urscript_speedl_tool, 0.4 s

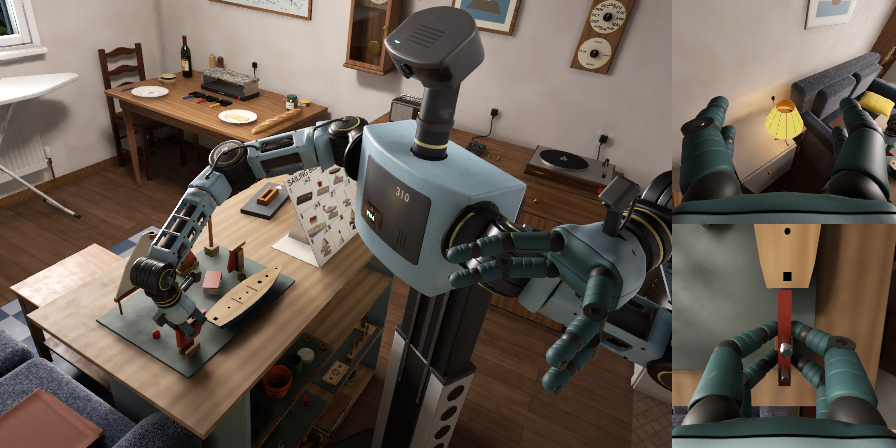R -281 837 811, 17 94 30, 86 0 -50, 5, tips 19 -10 130, 19 11 131, -19 11 131, -19 -11 130. L 176 279 313, -87 33 -37, -40 -2 91, 112, tips 19 66 131, 19 -66 131, -19 -66 131, -19 66 131. Base. Camera 924, 5 54 84, 100 -8 0

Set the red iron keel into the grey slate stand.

speedl(in_tool([0.004, -0.001, -0.008, 0.00, 0.00, 0.00]), a=5) # right
rq_move(255) # right
set_thumb([0.000, 0.000, 0.000]) # right
set_index([0.000, 0.000, 0.000]) # right
set_middle([0.000, 0.000, 0.000]) # right
set_ring([0.000, 0.000, 0.000]) # right
speedl(in_tool([0.000, 0.000, 0.000, 0.00, 0.00, 0.00]), a=5) # left
rq_move(0) # left
set_thumb([0.000, 0.000, 0.000]) # left
set_index([0.000, 0.000, 0.000]) # left
set_middle([0.000, 0.000, 0.000]) # left
set_ring([0.000, 0.000, 0.000]) # left
set_base([0.000, 0.000, 0.000])
